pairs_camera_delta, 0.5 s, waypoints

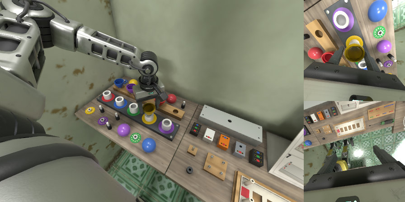R 378 114 32, 0 70 72, 84 39 -38, 110. L -12 30 531, 0 70 71, -93 25 -25, 63. Base. Head 33 46. Camera 1314, 0 -70 -72

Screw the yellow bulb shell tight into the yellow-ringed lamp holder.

R: position x=+0 y=+0 z=+0 | L: position x=-1 y=+0 z=+0 rotation rx=+0.0 ry=+22.6 rz=+23.0 grip=-12 | head pan=-0.1 tilt=+0.0
